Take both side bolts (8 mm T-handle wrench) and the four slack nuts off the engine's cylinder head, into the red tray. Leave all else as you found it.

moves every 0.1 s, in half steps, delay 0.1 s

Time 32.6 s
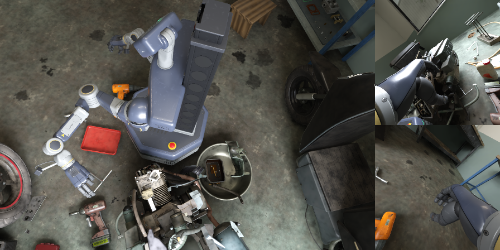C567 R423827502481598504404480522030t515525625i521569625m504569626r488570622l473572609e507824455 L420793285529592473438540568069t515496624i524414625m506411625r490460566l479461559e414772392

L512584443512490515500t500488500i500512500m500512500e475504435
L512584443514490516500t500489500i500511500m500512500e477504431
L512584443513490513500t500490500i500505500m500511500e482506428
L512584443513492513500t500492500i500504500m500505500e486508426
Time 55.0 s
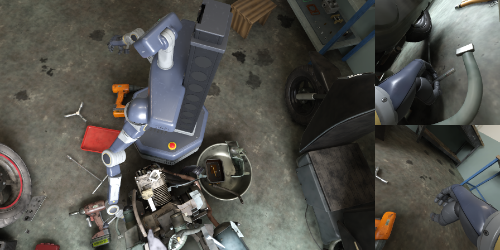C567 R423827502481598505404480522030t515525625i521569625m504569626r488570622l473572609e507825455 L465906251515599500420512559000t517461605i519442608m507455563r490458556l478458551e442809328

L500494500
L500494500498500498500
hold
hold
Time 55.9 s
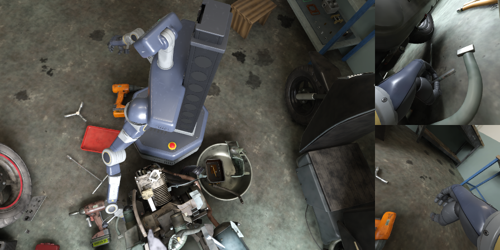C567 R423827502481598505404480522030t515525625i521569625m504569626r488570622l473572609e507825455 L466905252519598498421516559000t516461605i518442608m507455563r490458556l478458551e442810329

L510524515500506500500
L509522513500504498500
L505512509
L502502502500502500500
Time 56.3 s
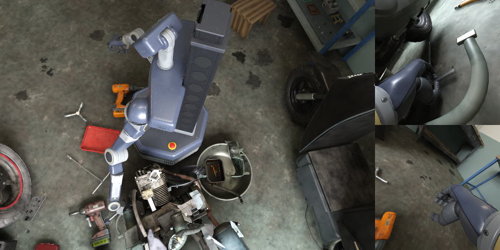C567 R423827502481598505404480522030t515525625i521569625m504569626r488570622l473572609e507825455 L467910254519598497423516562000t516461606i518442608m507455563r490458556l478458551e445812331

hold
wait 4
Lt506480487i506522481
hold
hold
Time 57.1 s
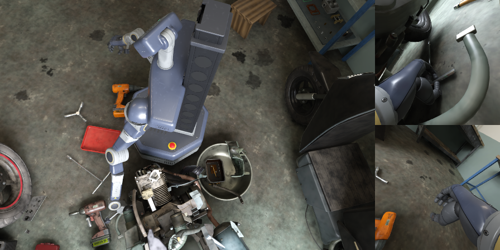C567 R423827502481598505404480522030t515525625i521569625m504569626r488570622l473572609e507825455 L468911255519598497424517562000t516461606i518442608m507455563r490458556l478458551e445812331

L500500500t503489495i503513492
Lt499500500i500501500
Lt500501500i500499500
Lt500503500i500497500
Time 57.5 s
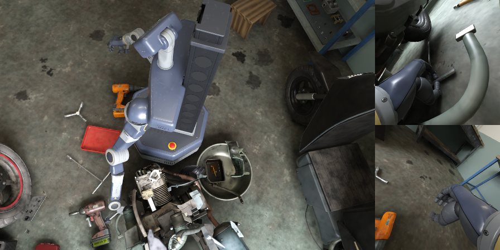C567 R423827502481598505404480522030t515525625i521569625m504569626r488570622l473572609e507825455 L468911255519598497424516562000t516462606i518442609m507455563r490458556l478458551e445812331

Lt500504500i499496499
Lt500508500i499493499m500501503r500501502l500501501
Lt500508500i499493499m500501506r500503503l500502504
Lt501506500m500500506r500501506l500501503
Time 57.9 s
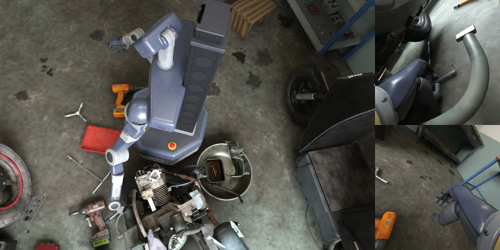C567 R423827502481598505404480522030t515525625i521569625m504569626r488570622l473572609e507825455 L468911255519598497424517562006t516467606i518437608m507455564r490458557l478459552e445812331

Li500498500m500500506r500501504l501501506
Lt501502500m500500505
Lr500500502
Lr500500502
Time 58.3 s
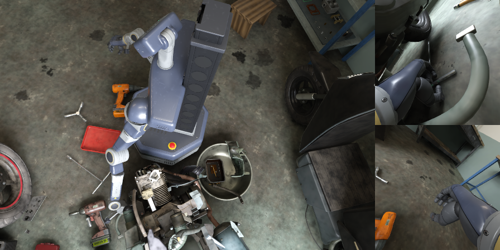C567 R423827502481598505404480522030t515525625i521569625m504569626r488570622l473572609e507825455 L468911255519598497424517562014t517473606i517432607m507456572r490460562l479461558e445812331

Lm500500501r500500502l500500501
Lr500500502
Lt500501501
L500498500504500502500r500500501
L500498500515500506500
L500498498523502509500
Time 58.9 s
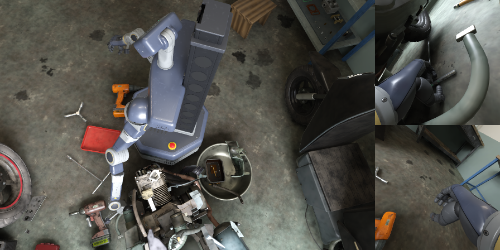C567 R423827502481598505404480522030t515525625i521569625m504569626r488570622l473572609e507825455 L468911255518598498423515562015t517474606i517432608m507456574r490460565l479461559e445812331

L500498498523502509500
L502498500517500506500
L500496500510500503500
hold
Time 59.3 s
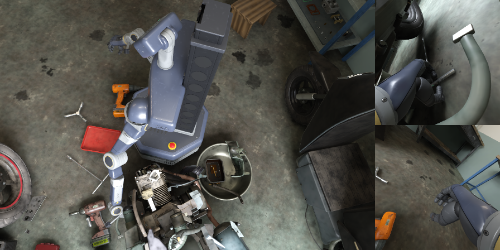C567 R423827502481598505404480522030t515525625i521569625m504569626r488570622l473572609e507825455 L468911255513598514423501564015t517474607i517432608m507456574r490460565l479461559e444809325

Lt500500499
hold
L500502500
L496510504
L495510506
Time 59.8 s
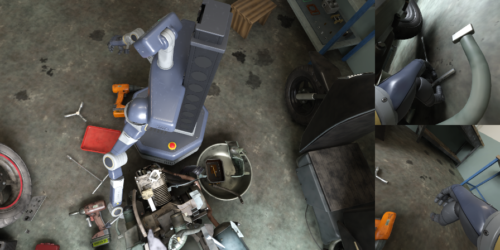C567 R423827502481598505404480522030t515525625i521569625m504569626r488570622l473572609e507825455 L467911255513598515424500564015t517474606i517432608m507456574r490460565l479461559e444808324

L498506504
hold
hold
Lt500496500i500503501
Li500504501
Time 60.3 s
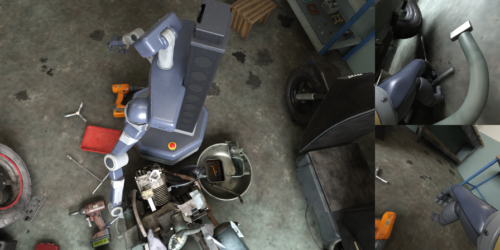C567 R423827502481598504404480522030t515525625i521569625m504569626r488570622l473572609e507825455 L467911255513598515423500564015t517474606i517432607m507456574r490460565l479461559e445809324

hold
Lt500498501i500504501
Li500504501
Lt500498500i500504501
Lt500498500i500505501
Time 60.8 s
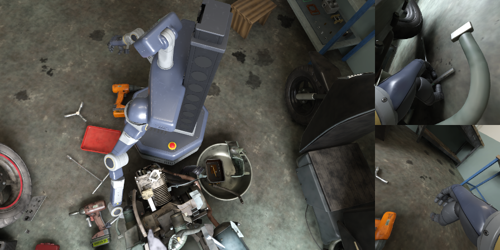C567 R423827502481598504404480522030t515525625i521569625m504569626r488570622l473572609e507825455 L467911255513598515423501564009t517469607i517434607m507456574r490460565l479461559e445809324

Lt500498500
Lt500498500i500505500
Lt501498500i501505500
Lt500498500i500505500
Lt500498500i500505500
Lt500503500i501505501
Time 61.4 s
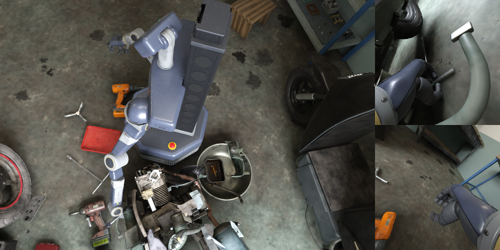C567 R423827502481598504404480522030t515525625i521569625m504569626r488570622l473572609e507825455 L467911255513598515423501564004t518466607i518438607m507456574r490460565l479461559e445809324

hold
Lt500501499i500501499
Lt500496498i500503498m500500498r500499499l500500499
Lt501495498m500500497r500500497l501500497
Lm500500497
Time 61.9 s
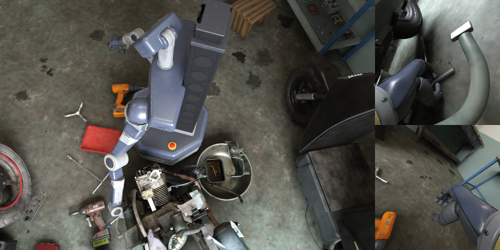C567 R423827502481598504404480522030t515525625i521569625m504569626r488570622l473572609e507825455 L467911255513598515423500564003t518466605i518440607m507456573r490460565l479461559e445809324

Lm500500497r500500497l501500497
Lt500499500i501504499m500500497r500500497
Lm500500497l500500498
Lt500499500m500500497r499500497l500500498
Lm500500497l500500498
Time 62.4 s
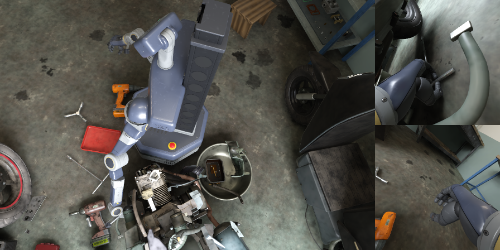C567 R423827502481598504404480522030t515525625i521569625m504569626r488570622l473572609e507825455 L467912255513598515423500564000t518463605i519441606m507456568r491460561l479461555e445809324

Lt500498499m500500497r500499497l500499498
Lm500500497l500499498
Lt500497499i500505499m500499498
L498500502t500493497i501509497r499498500l500499499
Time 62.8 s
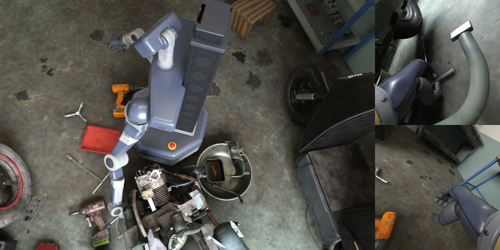C567 R423827502481598504404480522030t515525625i521569625m504569626r488570622l473572609e507825455 L467912255513598515423500564000t518463605i519441606m507456564r490459557l479460552e445809324

L498496502t501491496i502511496r499498500
L498490502502498500500t501491495i502510495r500498499
L496484504502498502500t501491495i502510495r500499499
L496478504504498502500t501494497i501506497m500500499r500499499l500499499
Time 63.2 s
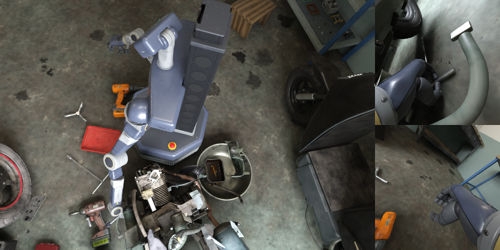C567 R423827502481598505404480522030t515525625i521569625m504569626r488570622l473572609e507825455 L467911256513598516423500564000t518463605i519442607m507455563r490457557l478459551e444809324

L495478506506498503500t500496498i500505498e473486507
L498484504t501494498i501506497e480488502
L500492502t501493497i501508496e492494501
Lt501492496i502509495
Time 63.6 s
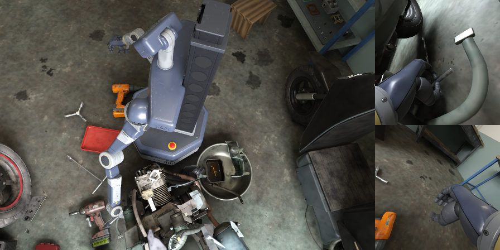C567 R423827502481598505404480522030t515525625i521569625m504569626r488570622l473572609e507825456 L466907257511598518422497563000t518463605i518442608m507455562r490457556l478458551e439807326

Lt501491495i502510494
L500496500t502488493i503512492
L498490502502500502500i503513492
L496482504504500504500t501487493
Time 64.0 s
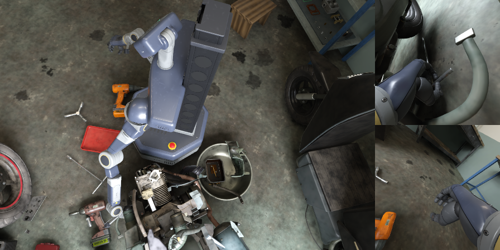C567 R423827502481598505404480522030t515525625i521569625m504569626r488570622l473572609e507825456 L466907257511598518422497563000t518463606i521442608m507455562r490457556l478458551e439806326

L493476505504498504500i500513492
L495476508504498502500
L497484506
L500492502502500500500
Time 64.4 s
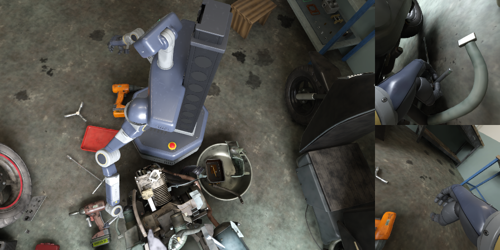C567 R423827502481598505404480522030t515525625i521569625m504569626r488570622l473572609e507825455 L465903258508597521422493562000t517463606i518442608m507455562r490457556l478458551e435804328

hold
hold
L493490493502496502500
L486482484503492506500
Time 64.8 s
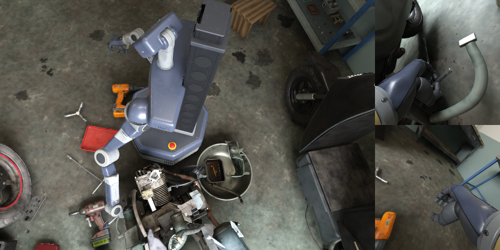C567 R423827502481598505404480522030t515525625i521569625m504569626r488570622l473572609e507825455 L465902258508597522422492562000t517463606i518442608m507455562r490457556l478458551e434804328

L477472475505488511500
L471466471506484515500
L469462468506482515500
L469462468506482515500t503486492
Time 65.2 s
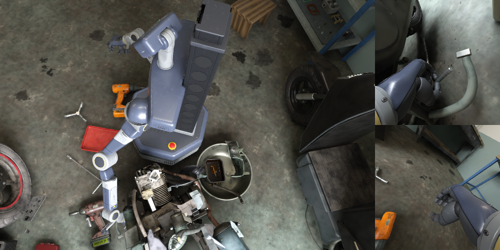C567 R423827502481598505404480522030t515525625i521569625m504569626r488570622l473572609e507825455 L460897254499597525418484555000t517463606i518442608m507455562r490457556l478458551e434799321

L469458466506484515500
L469458468508484515500
L466464478509486513500
L463468488507488513500e501468472
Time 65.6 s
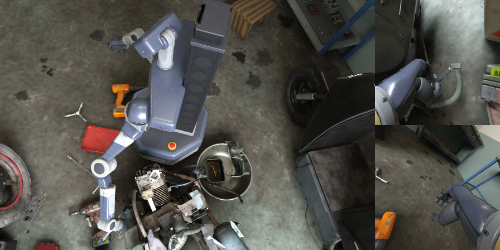C567 R423827502481598505404480522030t515525625i521569625m504569626r488570622l473572609e507825455 L452889247485594529414473543000t517463606i518442608m507455562r490457556l478458551e435792311

L457472503507492513500
L452474513507496511500
L452476519507498509500
L453480521507498507500
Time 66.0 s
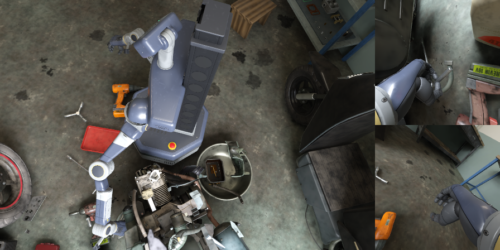C567 R423827502481598505404480522030t515525625i521569625m504569626r488570622l473572609e507825455 L443883247474591533414463536000t517463606i518442608m507455562r490457556l478458551e433786309

L455488525504500504500
L459498530502504500500
L462506532501506494500
L464510534501506492500
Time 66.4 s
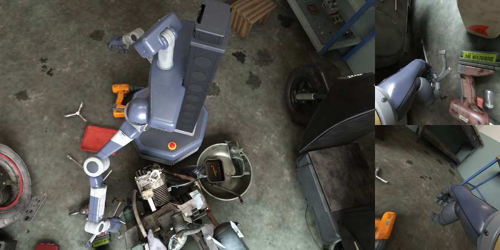C567 R423827502481598505404480522030t515525625i521569625m504569626r488570622l473572609e507825455 L432881253472589536416460535000t517463606i518442608m507455562r490457556l478458551e428785313

L462512536499506492500e481506530
L464510536499506492500e483506528
L471508529499506492500e489508523
L480506520e494506515
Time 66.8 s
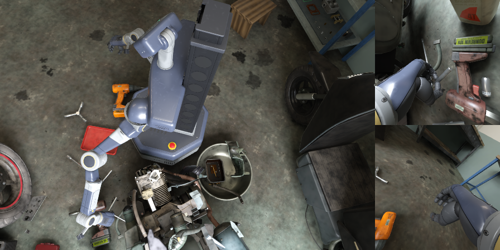C567 R423827502481598505404480522030t515525625i521569625m504569626r488570622l473572609e507825455 L425884260480591536415465539000t517463606i518442608m507455562r490457556l478458551e424787319

L489502511500502498500e497502508
Le500500502
hold
hold
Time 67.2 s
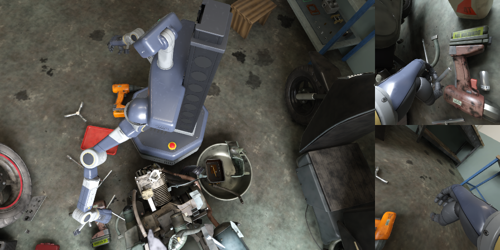C567 R423827502481598505404480522030t515525625i521569625m504569626r488570622l473572609e507825455 L422885263483592536415468541000t517463606i518442608m507455562r490457556l478458551e423788322

L502502500500500498500
L502508500498500496500
L502510498499500494500
L504508498499500494500
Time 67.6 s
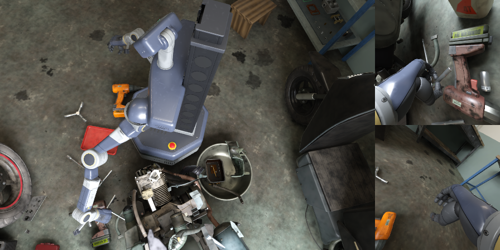C567 R423827502481598505404480522030t515525625i521569625m504569626r488570622l473572609e507825456 L422886263485592536414470541000t517463606i519442608m507455562r490457556l478458551e424789321

L504508498498502496500
L502508498498502496500t504486492
hold
hold
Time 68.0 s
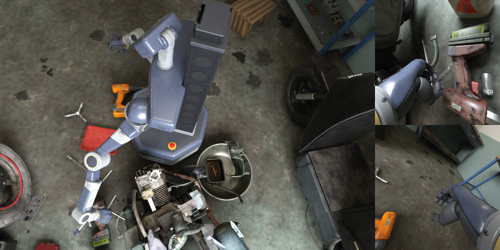C567 R423827502481598505404480522030t515525625i521569625m504569626r488570622l473572609e507825456 L423889263489593535413473542000t518463606i519442608m507455562r490457556l478458551e427791319

hold
hold
L500502500
L500504500500498498500
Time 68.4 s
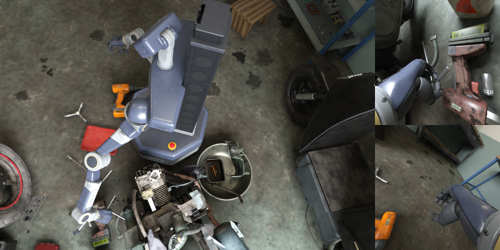C567 R423827502481598505404480522030t515525625i521569625m504569626r488570622l473572609e507825456 L423889263489593535413473542000t519463606i519442608m507455562r490457556l478458551e427791319

hold
L500500502
hold
hold
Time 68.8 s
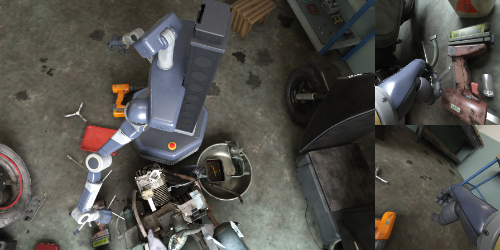C567 R423827502481598505404480522030t515525625i521569625m504569626r488570622l473572609e507825456 L423890263489593535413474542000t519463606i519442608m507455562r490457556l478458551e429791318

L502502500498500498500
L502504500
hold
hold
